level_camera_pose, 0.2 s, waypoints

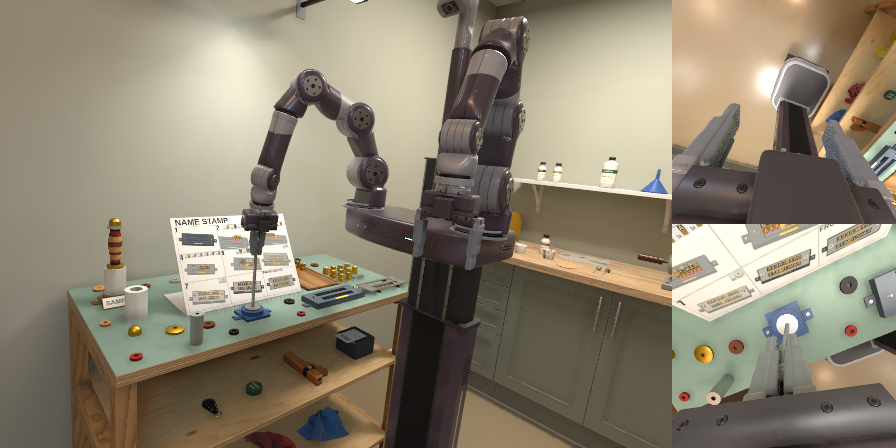R -211 298 1097, -10 98 18, 87 0 48, 8. L 224 170 709, 1 100 1, -81 0 59, 94. Base. Camera 1363, 2 18 98, 100 -10 0
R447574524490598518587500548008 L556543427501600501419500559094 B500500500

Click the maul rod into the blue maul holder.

R448577524490598518587500549000 L556542427501600501419500559094
